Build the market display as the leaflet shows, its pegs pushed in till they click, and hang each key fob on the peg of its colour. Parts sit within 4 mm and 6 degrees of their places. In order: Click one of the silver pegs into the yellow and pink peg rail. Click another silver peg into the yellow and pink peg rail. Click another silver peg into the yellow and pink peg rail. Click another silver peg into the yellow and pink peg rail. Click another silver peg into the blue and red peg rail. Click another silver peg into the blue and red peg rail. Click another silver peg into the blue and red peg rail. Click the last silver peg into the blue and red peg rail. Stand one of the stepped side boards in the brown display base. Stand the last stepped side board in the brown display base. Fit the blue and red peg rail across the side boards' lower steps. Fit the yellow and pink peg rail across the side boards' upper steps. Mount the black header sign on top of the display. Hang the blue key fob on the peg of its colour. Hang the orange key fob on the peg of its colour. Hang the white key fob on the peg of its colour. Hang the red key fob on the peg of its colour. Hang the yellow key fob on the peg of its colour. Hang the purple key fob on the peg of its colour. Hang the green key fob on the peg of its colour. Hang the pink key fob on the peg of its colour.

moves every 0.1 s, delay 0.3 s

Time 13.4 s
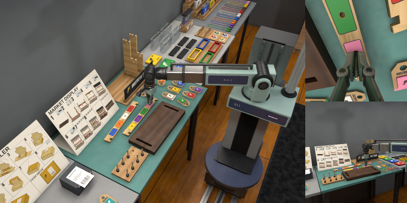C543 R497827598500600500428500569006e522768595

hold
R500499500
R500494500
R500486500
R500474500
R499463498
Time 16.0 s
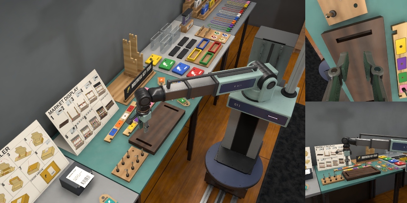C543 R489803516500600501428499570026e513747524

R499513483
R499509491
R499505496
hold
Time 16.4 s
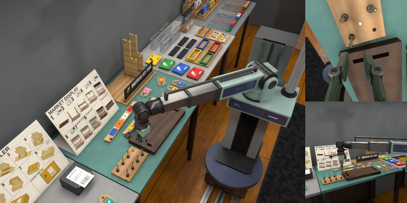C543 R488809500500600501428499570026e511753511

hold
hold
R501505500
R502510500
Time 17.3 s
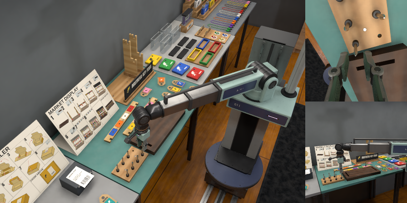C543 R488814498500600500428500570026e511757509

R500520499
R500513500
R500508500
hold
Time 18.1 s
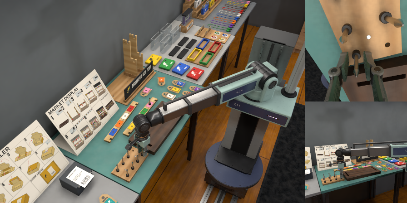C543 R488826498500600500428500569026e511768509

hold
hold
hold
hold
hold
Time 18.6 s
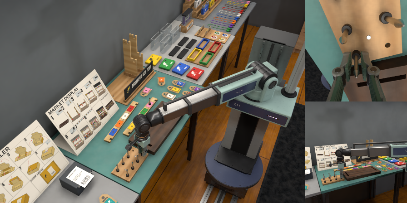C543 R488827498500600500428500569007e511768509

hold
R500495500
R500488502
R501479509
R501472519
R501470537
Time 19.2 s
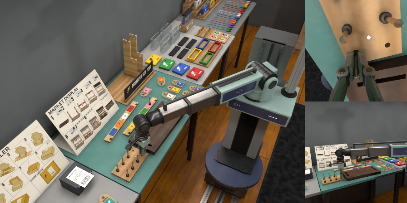C543 R488826498500600500428500569006e511768509

R501471553
R500477565
R500483572
R500489575
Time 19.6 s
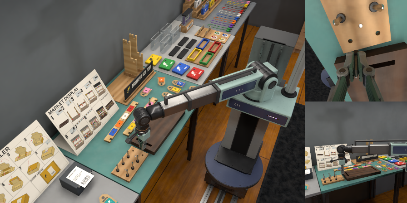C543 R489818504500600500428500569006e511762513

R500494576
R500497577
R500499577
R500502577
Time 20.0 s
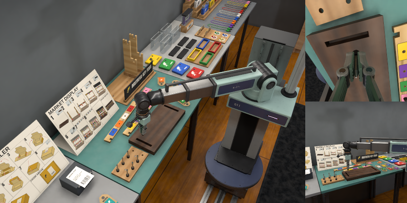C543 R488813526500600500428500569006e512756531

R500504576
R500509576
R500513574
R501517567
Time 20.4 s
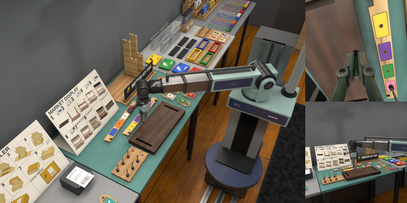C543 R488812550500600500428500569006e513756552

R501520556500500500500
R501520541
R501518527
R500513515
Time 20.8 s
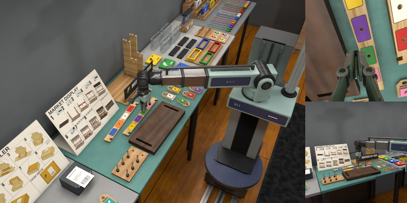C543 R488816573500600500428500569006e513759572

R500510507
hold
R500503502
hold
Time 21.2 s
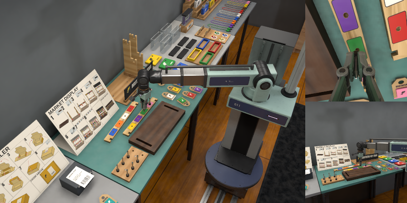C543 R489822581500600500428500569006e514763581

hold
hold
hold
hold
R500501500
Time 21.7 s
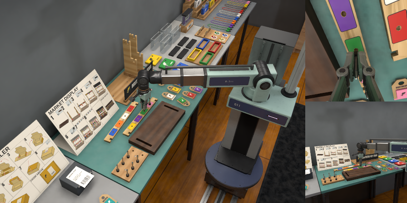C543 R489823582500600500428500569006e514765582

hold
R500502500
R500503500
R500504500
R500505500
R500506500
R500507500
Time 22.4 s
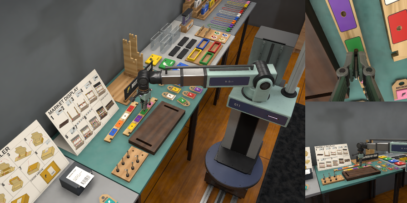C543 R489823582500600500428500569006e514765582

R500508500
R500509500
R500510500
R501510500
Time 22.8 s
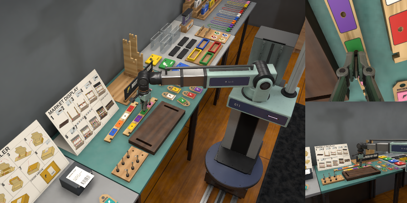C543 R489825582500600500428500569006e514766582

R501512500
R501513500
R501513500
R501510500
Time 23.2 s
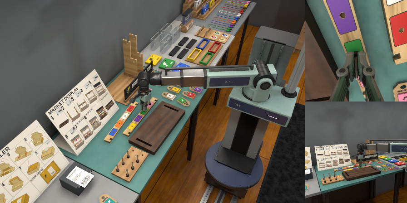C543 R489826582499600500428500569006e514768582

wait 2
R501505500
R500500500
R500498500
R500498500500500499520
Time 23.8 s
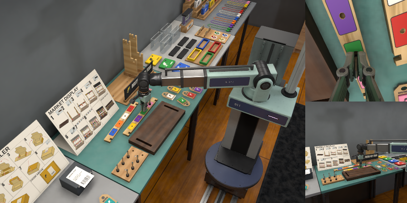C543 R489827582499600500428500569006e513768581

hold
hold
hold
hold
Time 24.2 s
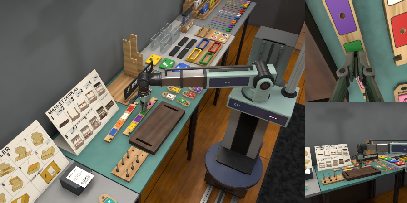C543 R489827582500600500428500569006e513768581

hold
R500499500
R500494500
R500486500
R500474500
R500463498
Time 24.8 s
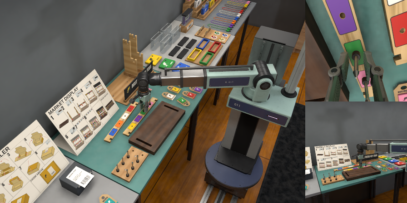C543 R489826582500600500428500569026e513768581

R497456489
R494455476
R489461457
R486468441
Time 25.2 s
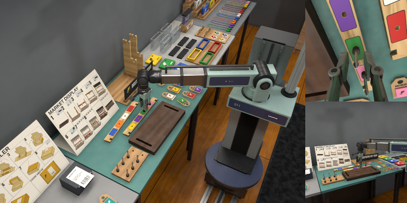C543 R488820582500600500428500569026e513762581

R484477431
R483483426
R482488424
R482491423
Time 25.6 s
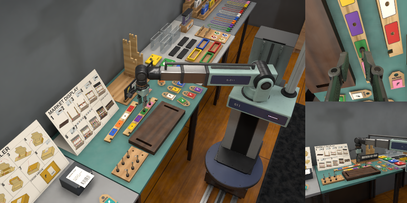C543 R486807572500600500428500569026e511751573

R482493422
R483495422
R483498422
R483502423
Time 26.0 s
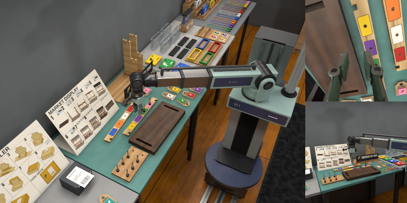C543 R480802545500600500428500569026e503747547

R483507423
R484512425
R486518431
R488522441500501500500
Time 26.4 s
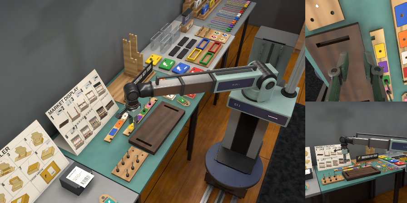C543 R475801524501600500428500569026e499746531

R492522456
R494519471
R497514483
R498510491
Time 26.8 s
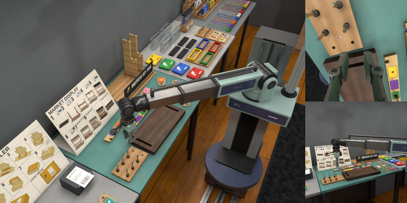C543 R470806502501600500428500569026e493750512

hold
hold
hold
hold
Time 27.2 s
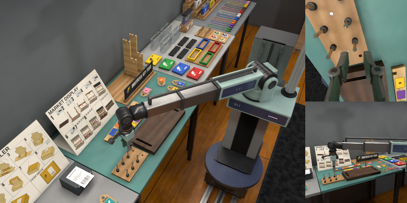C543 R469811495501600501428500570026e491755505

R501505500
R501510500
R501519500499499501500
R501525500
R501529501
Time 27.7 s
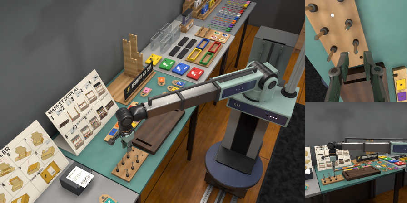C543 R469812494501600500428500570026e491755504

R501530501
R500525500
R500520500
R500514500
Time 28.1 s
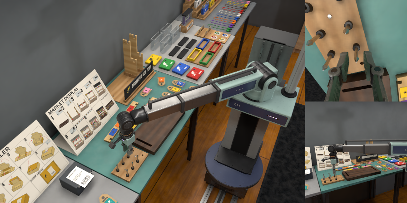C543 R469820494500600500428500569026e492761505

R500509500
hold
hold
hold
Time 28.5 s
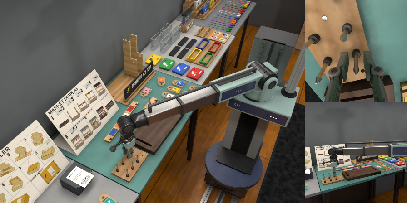C543 R469826494500600500428500569026e492767505

R500500500500500500474
hold
hold
hold
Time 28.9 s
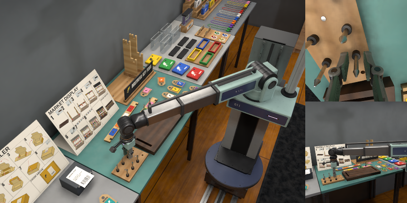C543 R469827494500600499428500569026e492768505

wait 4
R500494500
R500488501
R501479509501502500500
R503473520501503500500
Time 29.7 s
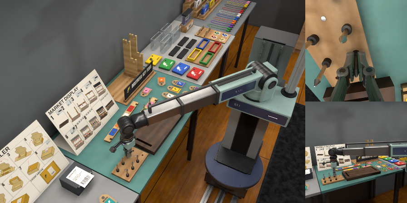C543 R469827494500600499428500569006e492768505

R505472538501506500500
R508475554500507500500
R510481566500507500500
R511486572500506500500
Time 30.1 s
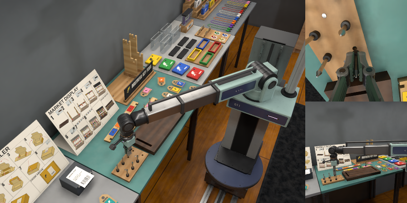C543 R469822496500600500429500570006e492764506

R512492575500506500500
R511495576500506500500
R511498576500506500500
R511501576500506500500
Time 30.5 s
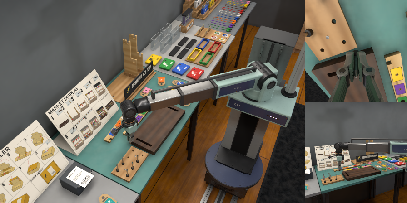C543 R472815514500600500434500575006e496758523

R512505575500507500500
R511510574500507500500
R510515566500508500500
R509519556500508500500
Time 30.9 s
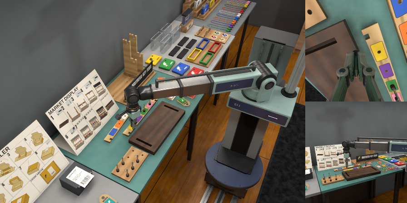C543 R475814538500600499439500579006e500757544

R507519541
R505517527
R502513515
R501510508501501500500
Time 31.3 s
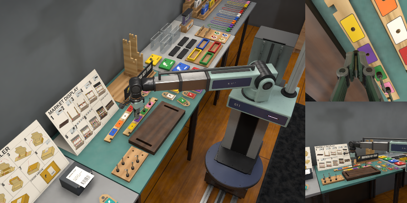C543 R479818561500600499446501584006e505762565

hold
hold
hold
hold
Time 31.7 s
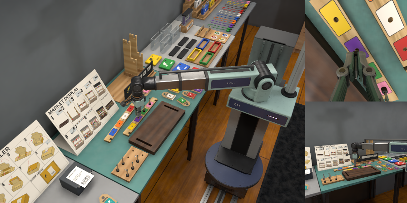C543 R480822566499600499448501585006e505764568

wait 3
R501501500
R501502499
hold
R500503500
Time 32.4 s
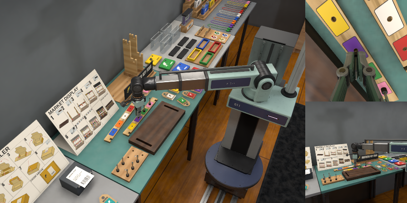C543 R480823567499600500448500586006e505765568

R500503500
R500505500
R500505500
R500506500
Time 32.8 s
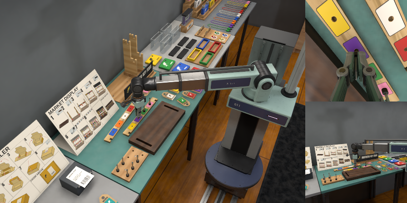C543 R480824566499600500448500586006e505765568

R500507500
R500510500500500500500
R501512500
R501512500
R501511501
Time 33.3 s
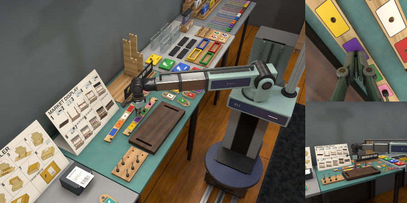C543 R480825566499600499448500586006e505766568

R501513500
R501514500
hold
R501511500
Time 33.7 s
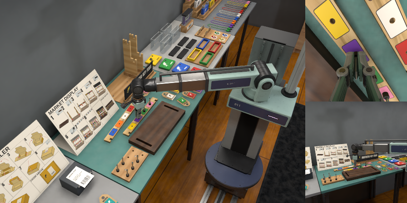C543 R480826566498600499448500586006e506768568

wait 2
R501505500
R500500500
R500499500
R500498500500500500520
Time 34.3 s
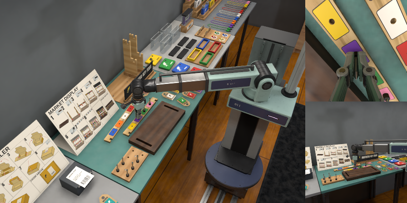C543 R480827566498600500448500585006e505768568

hold
hold
hold
hold
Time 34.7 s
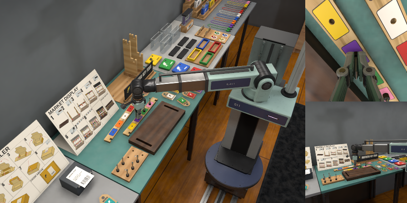C543 R480827566499600500448500586006e505768568

hold
R500499500
R500494500
R500487500
R500474500
R500463498
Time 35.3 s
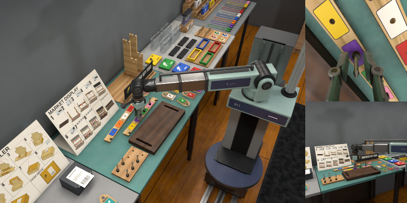C543 R480826566499600500448500585026e505768568

R500455487
R501455473
R501461454
R502469439
